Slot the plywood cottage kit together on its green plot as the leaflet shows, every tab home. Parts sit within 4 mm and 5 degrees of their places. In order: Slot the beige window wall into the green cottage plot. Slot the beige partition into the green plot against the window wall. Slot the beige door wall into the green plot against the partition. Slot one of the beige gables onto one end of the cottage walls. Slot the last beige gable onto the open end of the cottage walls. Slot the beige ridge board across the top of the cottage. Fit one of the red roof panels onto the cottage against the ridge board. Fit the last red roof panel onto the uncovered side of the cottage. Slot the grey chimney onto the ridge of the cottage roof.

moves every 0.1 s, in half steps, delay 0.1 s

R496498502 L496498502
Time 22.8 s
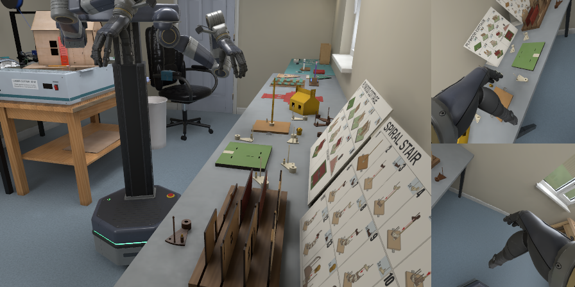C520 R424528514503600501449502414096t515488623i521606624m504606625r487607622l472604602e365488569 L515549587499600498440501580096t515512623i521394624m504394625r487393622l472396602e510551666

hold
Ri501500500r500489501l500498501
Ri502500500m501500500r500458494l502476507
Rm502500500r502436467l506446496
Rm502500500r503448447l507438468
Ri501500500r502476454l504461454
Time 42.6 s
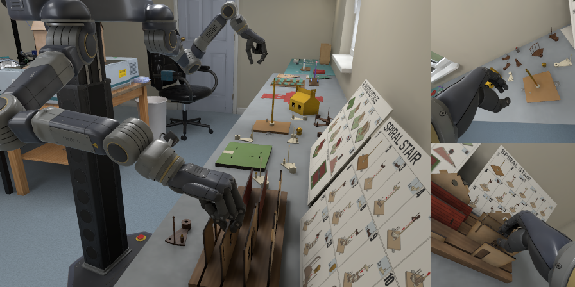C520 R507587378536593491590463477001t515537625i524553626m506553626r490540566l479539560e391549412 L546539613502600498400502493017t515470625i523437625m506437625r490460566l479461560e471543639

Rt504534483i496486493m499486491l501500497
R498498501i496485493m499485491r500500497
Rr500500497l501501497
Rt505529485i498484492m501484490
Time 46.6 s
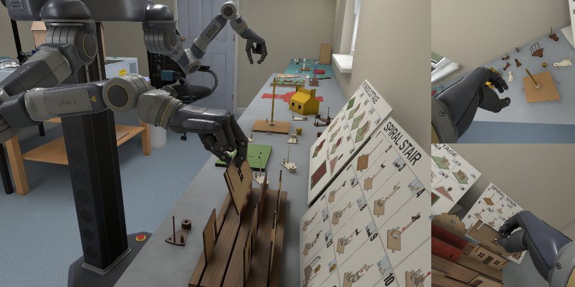C520 R510556393553584486581446479000t515540623i523553625m505552625r490540559l479539554e387547412 L546539613502600498400502493017t515470625i523437625m506437625r490460566l479461560e471543639

R517454582497500486500e522532511
R521474593
R522488602
R523496604501500502500
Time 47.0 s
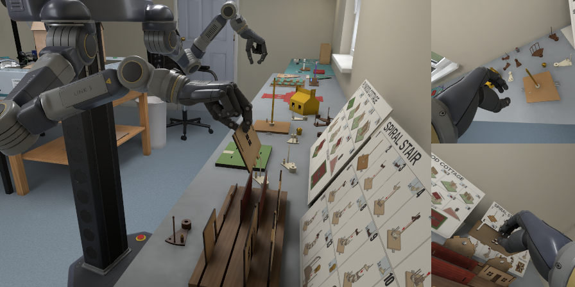C520 R516549413558580485578441480000t515540623i523553625m505552625r490540559l479539554e394555415 L546539613502600498400501493017t515470625i523437625m506437625r490460566l479461560e471543639

R523498604502498504500e563524511
R523498604e568514511
R523500604499500503500e576514513
R524500606500500504500e584510516
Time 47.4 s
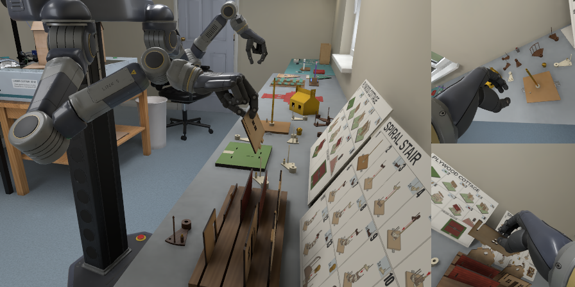C520 R521549436556582486579442480000t515540623i523553625m505552625r490540559l479539554e409560418 L546539613502600498400502493017t515470625i523437625m506437625r490460566l479461560e471543639

R524498606e587502518
R523498604501500502500e590496524
R523500604500500504500e593492529
R523498604e594488535 L497498499
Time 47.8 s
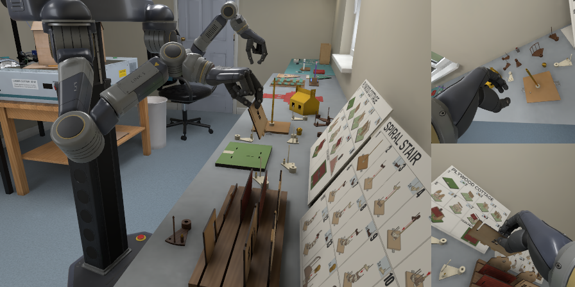C520 R527549460553584487581445479000t515540623i523553625m505552625r490540559l479539554e429560423 L546539613502600498400501493017t515470625i523437625m506437625r490460566l479461560e471543639

R521498605501498502500e590486544
R522502602502498504500e587484550
R522510598501500506500e580482554
R520530587502500512500e565490556
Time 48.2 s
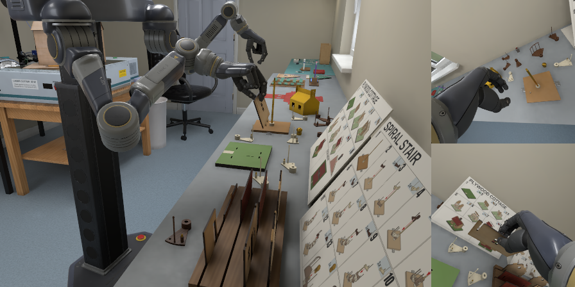C520 R533551483550585487583448479000t515540623i523553625m505552625r490540559l479539554e449556434 L546539613502600498400501493017t515470625i523437625m506437625r490460566l479461560e471543639

R516550575504500516500e547498552
R514570563507498521500e530506547
R514582554507498526500e522510545
R514588551506500528500e520508546
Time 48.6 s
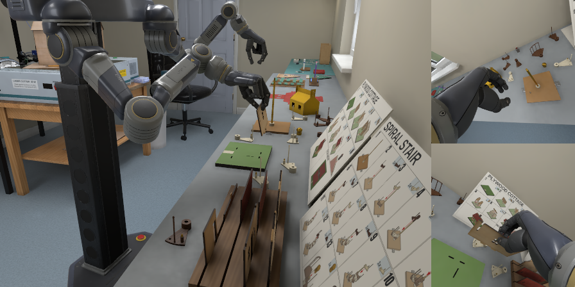C520 R537566498536593491590463477000t515540623i523553625m505552625r490540559l479539554e457557444 L546539613502600498400501493017t515470625i523437625m506437625r490460566l479461560e471543639

R513584550507500526500e520506544
R509570538506498519500
R505554525503498514500
R500534513
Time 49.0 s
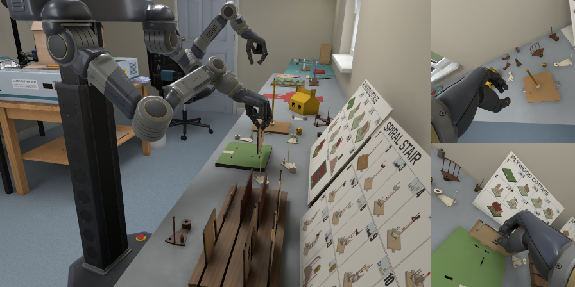C520 R539582507520598495595480477000t515540623i523553625m505552625r490540559l479539554e460559452 L546539613502600498400501493017t515470625i523437625m506437625r490460566l479461560e471543639

R499516503
R497506499
hold
hold
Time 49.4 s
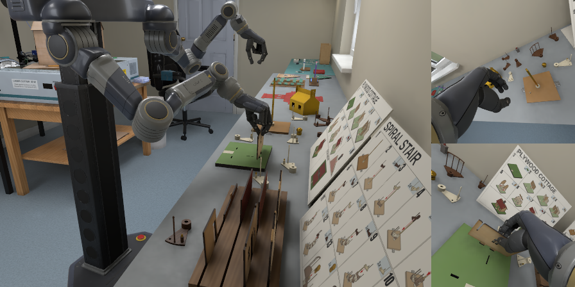C520 R539585507520598495595480477000t515540623i523553625m505552625r490540559l479539554e459560453 L546539613502600498400501493017t515470625i523437625m506437625r490460566l479461560e471543639

hold
hold
hold
R496496497
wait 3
R498502501500502500500
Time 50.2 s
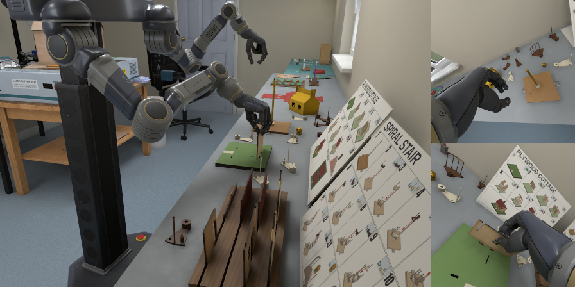C520 R539585507520598495595480477000t515540623i523553625m505552625r490540559l479539554e459560453 L546539613502600498400501493017t515470625i523437625m506437625r490460566l479461560e471543639

R498504501
R497504499
R497504499
R497504499
